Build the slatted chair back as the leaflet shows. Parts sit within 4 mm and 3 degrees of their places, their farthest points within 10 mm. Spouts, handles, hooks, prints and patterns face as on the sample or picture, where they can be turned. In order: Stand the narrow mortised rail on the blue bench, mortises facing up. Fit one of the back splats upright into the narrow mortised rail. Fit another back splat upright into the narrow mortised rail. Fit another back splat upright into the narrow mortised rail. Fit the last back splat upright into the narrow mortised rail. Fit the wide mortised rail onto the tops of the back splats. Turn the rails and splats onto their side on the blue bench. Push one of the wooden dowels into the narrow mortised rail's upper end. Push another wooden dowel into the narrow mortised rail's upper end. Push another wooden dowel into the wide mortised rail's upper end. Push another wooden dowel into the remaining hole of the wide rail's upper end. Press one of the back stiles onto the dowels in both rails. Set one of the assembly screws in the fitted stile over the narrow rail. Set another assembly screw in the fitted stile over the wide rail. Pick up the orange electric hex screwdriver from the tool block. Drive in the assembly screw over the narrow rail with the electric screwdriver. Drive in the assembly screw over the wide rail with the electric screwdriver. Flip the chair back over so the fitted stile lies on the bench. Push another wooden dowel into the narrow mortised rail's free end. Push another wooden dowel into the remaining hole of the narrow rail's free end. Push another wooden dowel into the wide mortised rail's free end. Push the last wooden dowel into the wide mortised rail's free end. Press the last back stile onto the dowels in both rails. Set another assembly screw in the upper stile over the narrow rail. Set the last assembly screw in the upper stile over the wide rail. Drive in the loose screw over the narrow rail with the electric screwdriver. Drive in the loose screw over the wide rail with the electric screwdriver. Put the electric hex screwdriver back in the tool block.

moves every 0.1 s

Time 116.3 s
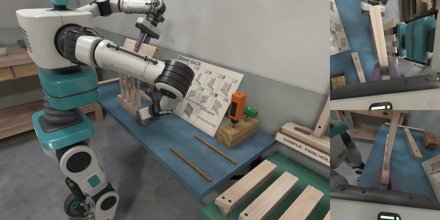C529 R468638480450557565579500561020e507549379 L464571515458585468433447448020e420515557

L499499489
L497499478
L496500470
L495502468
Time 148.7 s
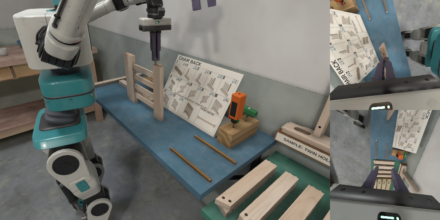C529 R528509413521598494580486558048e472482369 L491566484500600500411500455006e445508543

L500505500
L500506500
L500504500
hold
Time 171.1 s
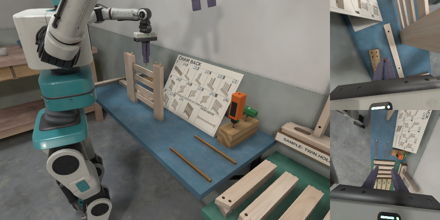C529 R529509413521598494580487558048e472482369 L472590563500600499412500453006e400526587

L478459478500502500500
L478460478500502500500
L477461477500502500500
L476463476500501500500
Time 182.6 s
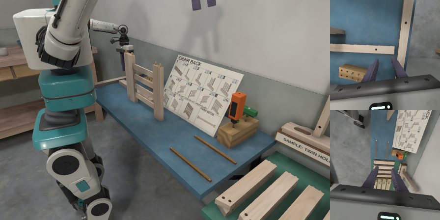C529 R528509413521598494580486558048e472482369 L432620602501600494428504569047e360537587

L462525519504512500500
L467523517504509500500
L475517513503506500500
L482512509502504500500
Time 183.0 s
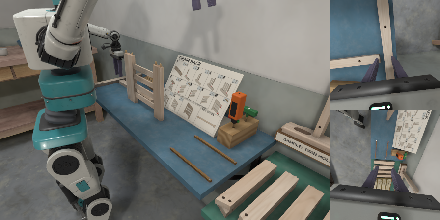C529 R528509413521598494580486558048e472482369 L418629609500600499439501579047e351537584

L491506504
hold
hold
hold
hold
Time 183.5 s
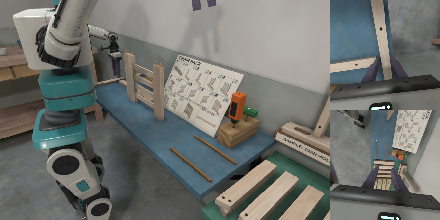C529 R528509413521598494580486558048e472482369 L415631610501600500440500580047e350536584

L500512500
L500523500
L499523500
L499517501
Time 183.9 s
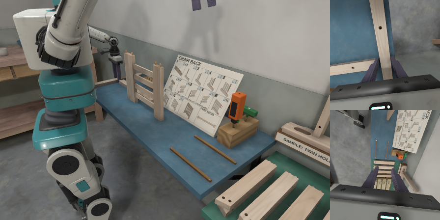C529 R529509413521598494580487558048e472482369 L415638610500600500440500580047e352537585

L500510500
hold
hold
L500499501500500500460
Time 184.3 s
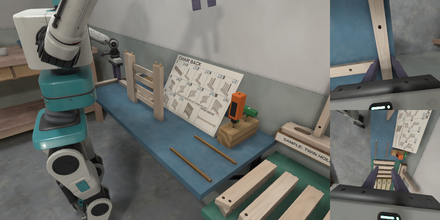C529 R528509413521598494580486558048e472482369 L415641610500600500440500580047e353538585

L500499501500500501460
L500500500500500500460
hold
hold
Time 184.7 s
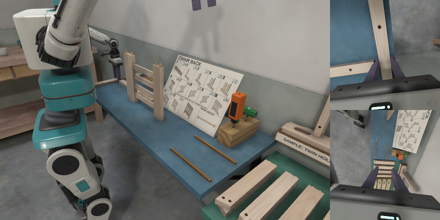C529 R528509413521598494580486558048e472482369 L415641610500600500440500580038e353538585

L500500500500500500490
L500500500500500500490
L500500500500500500490
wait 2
L501485500
L502470499
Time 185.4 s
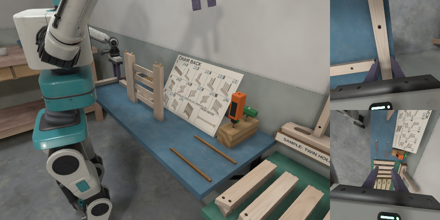C529 R529509413521598494580487558048e472482369 L415636610500600500440500580038e352537585

L508459494498497500500
L515455489496494500500
L521454485495492500500
L524455483494492500500
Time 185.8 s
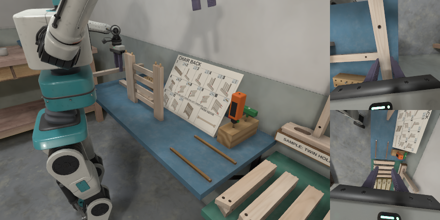C529 R528509413521598494580487558048e472482369 L421619606501600495434504575038e351536584

L525456481494491500500
L525458480493490500500
L525459478493490500500
L526459477493490500500
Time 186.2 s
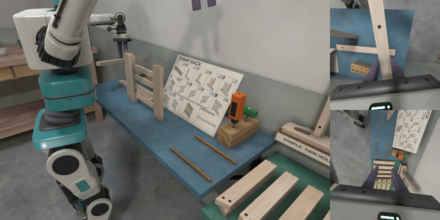C529 R528509413521598494580487558048e472482369 L432601597502599485423511563038e358536587

L526460475492489500500
L526461473492488500500
L525462472492488500500e521493503
L524463470492488500500e520491502
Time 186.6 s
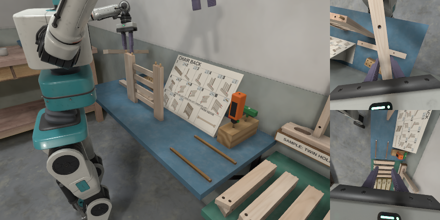C529 R528509413521598494580486558048e472482369 L445581584506596473412518544038e368534589

L523464467491488501500e520491502
L522464466491487502500
L520465464492487502500
L517466462493487502500
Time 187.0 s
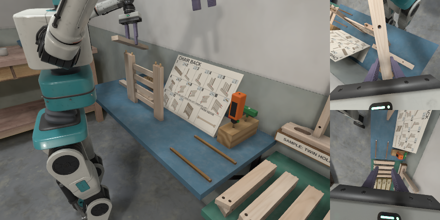C529 R529509413521598494580487558048e472482369 L454566568509592463405519523038e377530590

L515467460494486503500
L513469459495486504500
L513473458497486505500
L513475457499486506500e523483496
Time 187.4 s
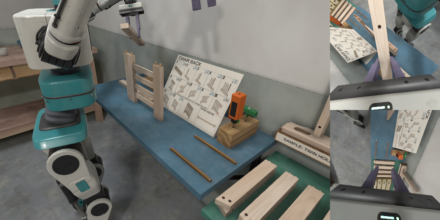C529 R528509413521598494580487558048e472482369 L459554552512591460401514504038e385526589

L515481458503486507500e529479493
L518487460506486507500e537478489
L522496464509487507500e541478485
L525503469510488507500e543478481
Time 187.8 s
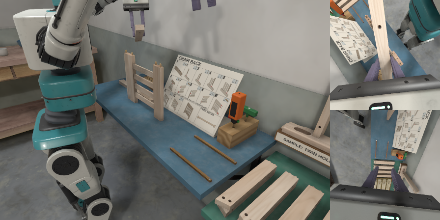C529 R528509413521598494580487558048e472482369 L469549533508596473402503481038e401516584

L529510473512489506500
L532515477513490505500
L532517481513491504500
L529517485511493503500
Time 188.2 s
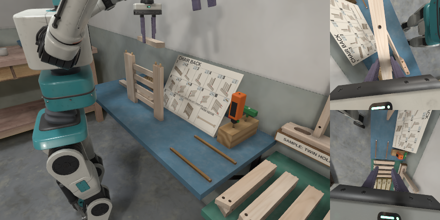C529 R529509413521598494580487558048e472482369 L481555524502600491405499468038e421509572

L523515490508495502500
L516511494506497501500
L508505497
hold
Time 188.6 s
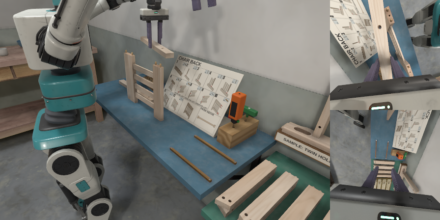C529 R529509413521598494580487558048e472482369 L489560520500600500407500463038e430508565

L499499501500500500500
hold
L500499500
hold
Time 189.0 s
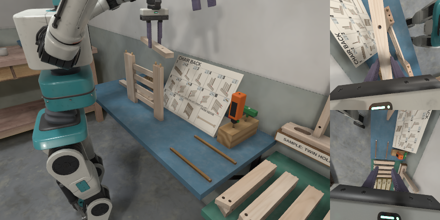C529 R529509413521598494580487558048e472482369 L488560521500600501407500463038e430508565

hold
hold
L494500490500495500500
L487501479500490500500
L482501471500488500500
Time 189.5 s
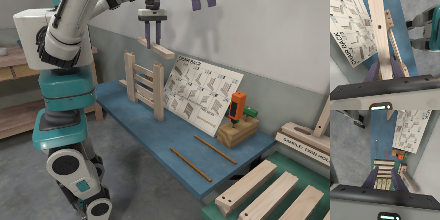C529 R529509413521598494580487558048e472482369 L486560516500600501410500456038e430507564

L480501467500487500500
L481504470500487500500e502491492
L485508476499489500500e502494494
L491512486499494501500
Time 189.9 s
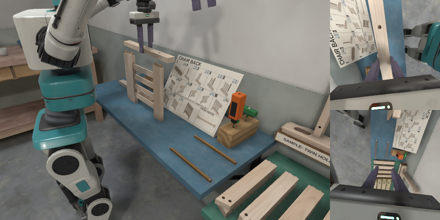C529 R528509413521598494580487558048e472482369 L478562503500600501420501440038e431504561

L497513495
L499508499
L500502500
hold
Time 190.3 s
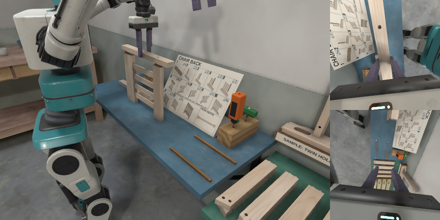C529 R529509413521598494580487558048e472482369 L477566502499600500421500439038e432505561

hold
hold
L500501501
L500503501
L500504500
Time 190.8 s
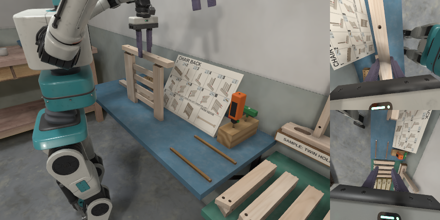C529 R528509413521598494580486558048e472482369 L477567502500600500421500439038e432506561

L499504500
L499504500
L500504500
L500504500
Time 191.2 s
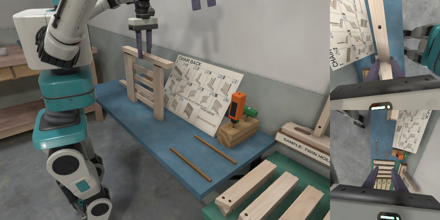C529 R528509413521598494580486558048e472482369 L477568502500600500421500439038e432506562

hold
hold
L500507500
L500511500
L500514500
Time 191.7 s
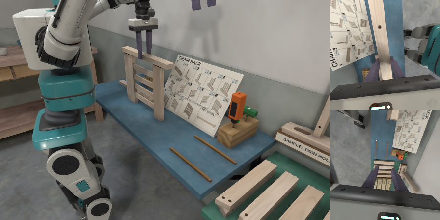C529 R528509413521598494580486558048e472482369 L477569502500600500421500439038e432507562

L500517500
L500519500
L500520500
hold
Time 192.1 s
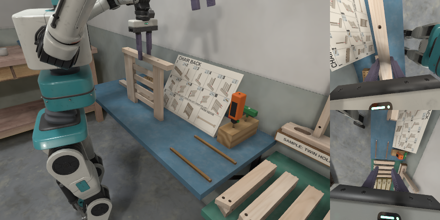C529 R528509413521598494580486558048e472482369 L477570502501600500421501439038e432507562

hold
L500511500
L500504500
L500501500
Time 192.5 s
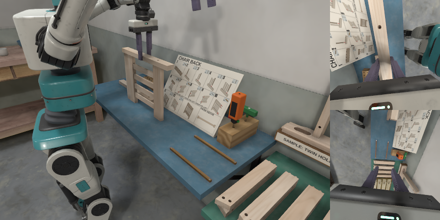C529 R528509413521598494580487558048e472482369 L477570502500600500421500439038e432507562

L500500500501500501514
hold
hold
hold
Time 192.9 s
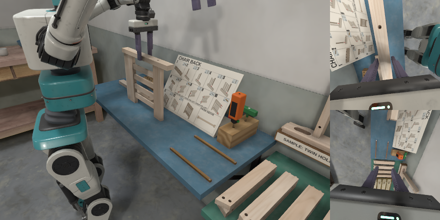C529 R528509413521598494580486558048e472482369 L477570502500600500421500439048e432507562

hold
L500500500500500500500
L500498500
L499487501
